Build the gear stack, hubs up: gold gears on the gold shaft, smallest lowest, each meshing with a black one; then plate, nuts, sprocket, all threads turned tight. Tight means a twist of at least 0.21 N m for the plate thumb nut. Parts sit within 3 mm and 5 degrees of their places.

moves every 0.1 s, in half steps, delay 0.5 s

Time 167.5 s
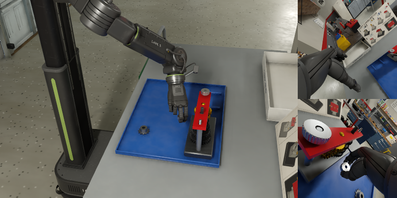C535 R522676478501600500514500401021t512522604i519556605m505555605r492534547l482534543e462587486 L532575552500600500402500522081t513510603i518411604m503410605r489410602l476412586e497518632

R510452462500432500500
R516458461500434500500
R520466458502434500500
R524472458502434500500e500500500
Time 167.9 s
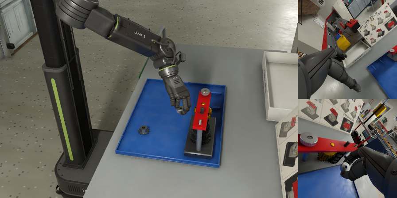C535 R521663472500600500553500415021t512522604i519556605m505555605r492534547l482534543e448578478 L532575552500600500402500522081t513510603i518411604m503410605r489410602l476412586e497518633

R530478457500434498500e515510504
R534482456497436496500e528524508
R534484458497438496500e534538513
R531488463500442498500
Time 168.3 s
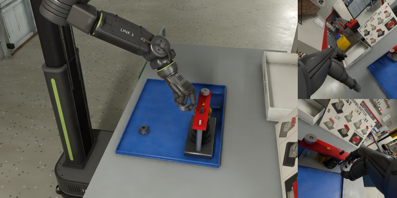C535 R523655464499600500583501445021t512522604i519556605m505555605r492534547l482534543e439573475 L532575552500600500402500522081t513510603i518411604m503410605r489410602l476412586e498518633

R524502474502452498500
R516514483500466498500
R507514495500480498500
hold
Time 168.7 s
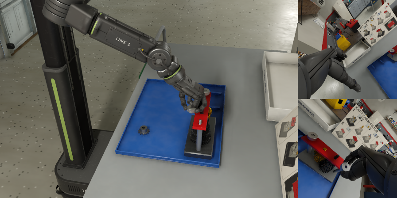C535 R529652456499600500598501482021t512522604i519556605m505555605r492534547l482534543e440574475 L532575552500600500402500522081t513510603i518411604m503410605r489410602l476412586e497518633

hold
hold
hold
hold
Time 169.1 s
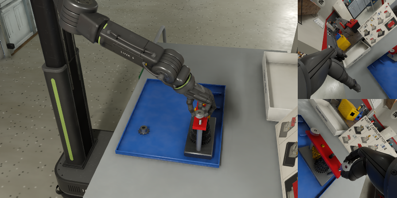C535 R533653450499600500600501510021t512522604i519556605m505555605r492534547l482534543e448582478 L532575552500600500402500522081t513510603i518411604m503410605r489410602l476412586e497518633

hold
hold
R499496504
hold
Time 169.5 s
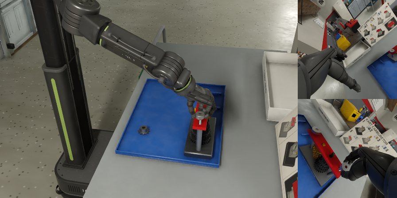C535 R533654450500600500599500512021t512522604i519556605m505555605r492534547l482534543e449584479 L532575552500600500402500522081t513510603i518411604m503410605r489410602l476412586e497518633

hold
R499504504
R498510502
R498514502
R498512502
R496508503
Ri499492498m500495499r500501500l500501500
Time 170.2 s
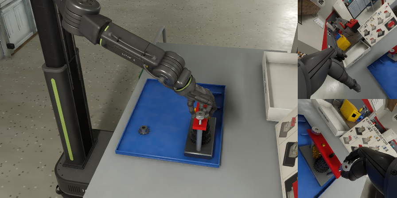C535 R533654450500600500599500512021t512522604i519556605m505555605r492534547l482534543e450584479 L532575552500600500402500522081t513510603i518411604m503410605r489410602l476412586e497518633

hold
hold
hold
R499502504500510500500t500510497i500493498r500501499
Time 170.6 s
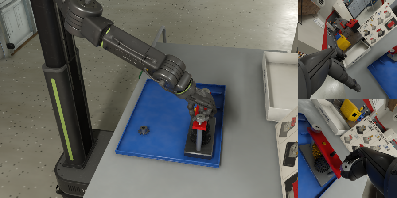C535 R534656450500600500599500512021t512522604i519556605m505555605r492534547l482534543e451586480 L532575552500600500402500522081t513510603i518411604m503410605r489410602l476412586e497518633

R499506504500520500500t500507498i500495498m500496499
R497504505498536500500
R496500503498548500500t501508498
R496498503500550498500
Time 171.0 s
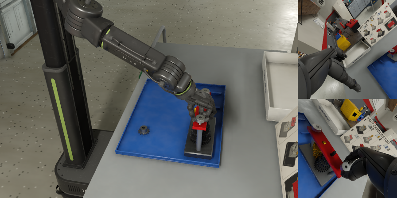C535 R534657450500600500599500512021t512522604i520556605m505556606r492535548l482535543e451586480 L532575552500600500402500522081t513510603i518411604m503410605r489410602l476412586e497518633

R496498503500540498500t502510498i499494499m500495498e506468497
R496498503500524498500t502511497
R496496503500512500500i498493498m500494498
Rt502512497
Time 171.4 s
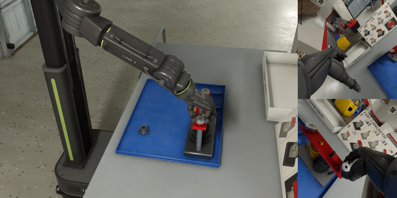C535 R534658450499600500600501497022t511521604i520556605m505556606r492536547l482535543e450585479 L532575552500600500402500522081t513510603i518411604m503410605r489410602l476412586e497518633

hold
hold
R497498505t502509498i499494499m500495499
Rt500503500i500498500m500498500
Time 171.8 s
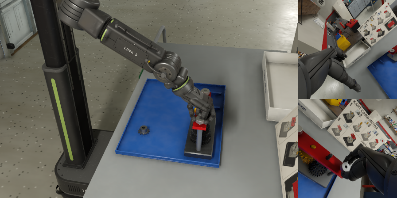C535 R534658450500600500597499475021t511522604i520556605m505556605r492536547l482535543e449579478 L532575552500600500402500522081t513510603i518411604m503410605r489410602l476412586e497518633

Rt500499500i500501500m500501500
Rt500499500
Rt500498500i500502500m500502500
Rt500498500i500502500m500502500
Rt500494500i500506500m500507499r500499501l500500501
Rt501495500m500507499l500499503
Rr500498505
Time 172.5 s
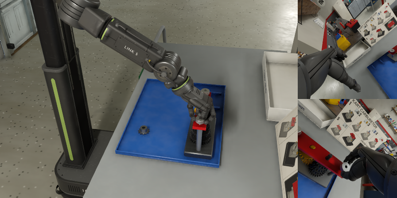C535 R534658450500600500596500473024t511521604i520557605m506557606r492536547l482535543e449578478 L532575552500600500402500522081t513510603i518411604m503410605r489410602l476412586e497518633

Rm500502500r500499504l501498503
R500496500i500501500l501499503
R512496486r500501503
R523496476
R523498494r500500502l500500502
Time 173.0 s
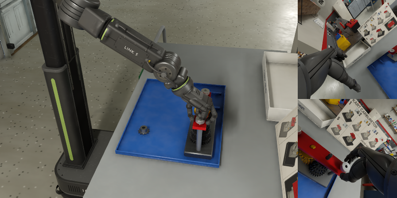C535 R533658450500600500596500473036t512515604i520563605m506564605r492535548l481534545e449578478 L532575552500600500402500522081t513510603i518411604m503410605r489410602l476412586e497518633

R518498524
R513498545t501504500r500500501
R504498552t505506501r500500501
R481496547t507509501
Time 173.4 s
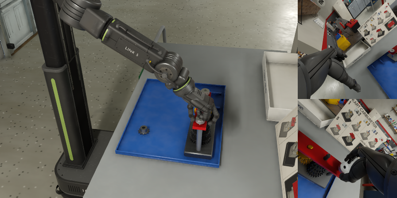C535 R535658448500600500596500473038t512514604i520564605m506565605r492535553l482533548e450579479 L532575552500600500402500522081t513510603i518411604m503410605r489410602l476412586e497518633

R457498535t505509500r500499501
R449498510t501502500
R455498487t499499500
R469496468
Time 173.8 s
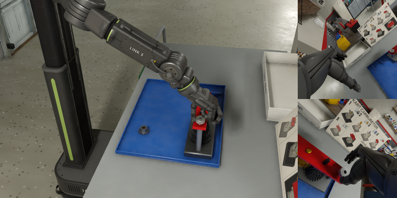C535 R538658451500600500596500473045t508507604i520565605m506565605r492535554l482533550e453580480 L532575552500600500403500522081t513510603i518411604m503410605r489410602l476412586e497518633

R475498459m499497500
R481500456m498491499
R487500457i499496500m498490499
R507498467i498492500
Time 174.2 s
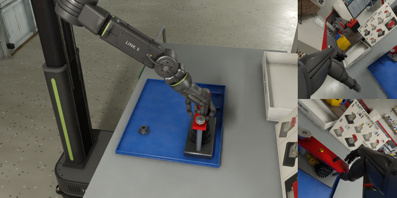C535 R532658455500600499596500473037t514516605i520565605m506566605r492534556l482533550e448576477 L532575552500600500402500522081t513510603i518411604m503410605r489410602l476412586e497518633

R529498479i498491500m500500499
R544498499i499497500m501502500
R545498517i500501500
R534498533
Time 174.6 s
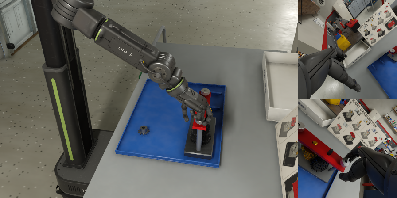C535 R529658448500600500597500474041t513515605i521571605m505565605r492534556l482533550e445578477 L533575552500600500402500522081t513510603i518411604m503410605r489410602l476412586e497518633

R519496546
R508496551
R502496554t508504500
R481496547t510508500
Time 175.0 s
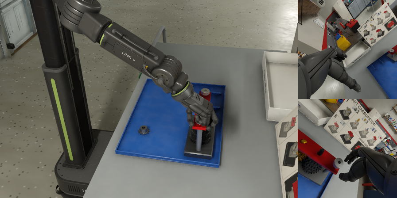C535 R534658444500600500596500474036t513514605i519563606m505564605r492534556l482533550e450582479 L532575552500600500403500522081t513510603i518411604m503410605r489410602l476412586e497518633

R459496535t507508500
R449498510t501502500
R455498485t498499500
R466498467
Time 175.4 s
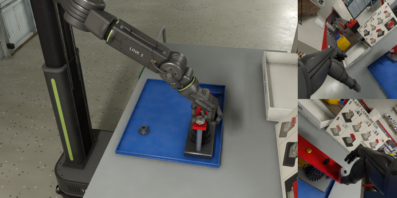C535 R537658451500600500596500474044t507508604i520565606m506564605r492534556l482533550e453581480 L531575552500600500403500522081t513510603i518411604m503410605r489410602l476412586e497518633

R475498459
R481500456m498492499
R487500457m498490498
R507498465i498492499
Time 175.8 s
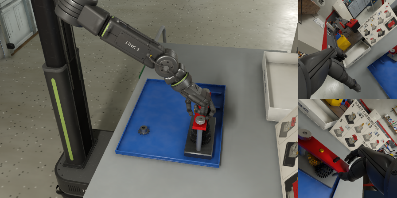C535 R532658456500600499596500474036t515516604i520565606m506565605r492534556l482533550e447576477 L532575553500600500402500522081t513510603i518411604m503410605r489410602l476412586e497518633

R531498479i499491499m500499500
R544498499i500497500m500502501
R545498517i500501500
R532498534
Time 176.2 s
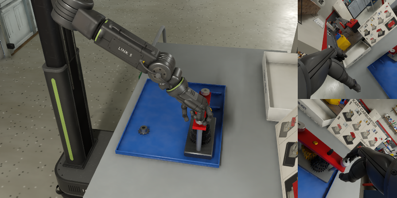C535 R529658448500600500597500474042t513514604i521571606m506566605r492534556l482533550e444578477 L533575552500600500402500522081t513510603i518411604m503410605r489410602l476412586e497518633

R519496544
R508496551
R502496554t508504501e504478497
R481496547t510508501e486468490
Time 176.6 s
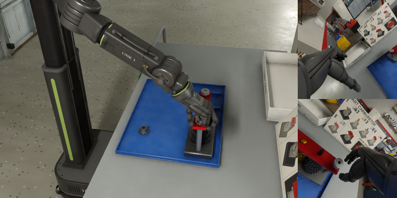C535 R534658444500600500596500474037t513514604i520563605m505564605r492534556l482533550e450582479 L532575552500600500403500522081t513510603i518411604m503410605r489410602l476412586e497518633

R459496535t506507500e461472482
R449498510t500502500e452494479
R455498485e459508486
R466498467t498499500e479510495
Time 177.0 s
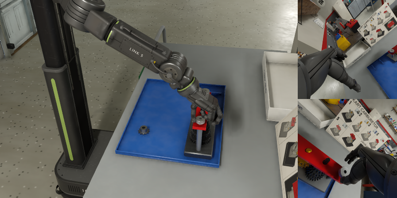C535 R537658451500600500596500474044t507508604i520565605m505565605r492534556l482533550e452581480 L531575552500600500403500522081t513510603i518411604m503410605r489410602l476412586e497518633

R475498459e492512499
R481500456m499491499
R487500457m499490498
R507498465i498492500
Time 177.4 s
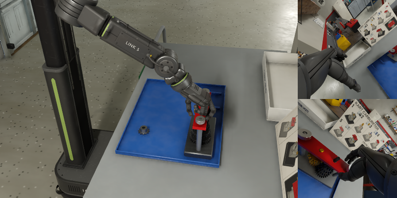C535 R532658456500600499596500473037t514515605i520565605m505565605r492534556l482533550e447576477 L532575553500600500402500522081t513510603i518411604m503410605r489410602l476412586e498518633

R529498477i499491500m500499500
R531498491i500497500m500502501
Ri500500501
Ri500502500
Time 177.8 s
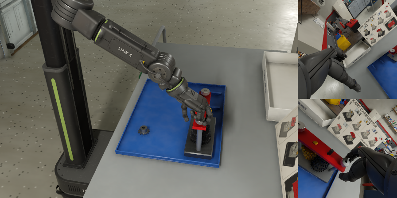C535 R529658449500600500597500474042t513514605i521572605m505565606r492534556l482533550e444578477 L533575552500600500402500522081t513510603i518411604m503410605r489410602l476412586e497518633

Ri500501500
hold
hold
hold
